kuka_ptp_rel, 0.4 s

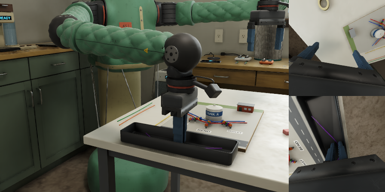R joints 82 21 -85 48 83 -86 -12, 1057 -202 772, 0 0 -100, 63 -77 0, 11. L joints 93 43 -84 92 92 -97 49, 856 233 960, 0 0 -100, 0 -100 0, 110. Torso joints 541. Camera 1622 -517 1048, -90 35 -25, 37 93 -1

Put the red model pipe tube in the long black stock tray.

R: PTP_REL {A1 1.85, A2 -1.09, A3 1.60, A4 0.38, A5 5.25, A6 -4.88, A7 -6.58}
L: PTP_REL {A1 -0.05, A2 -0.09, A3 -0.02, A4 -0.07, A5 -0.03, A6 0.05, A7 0.00}
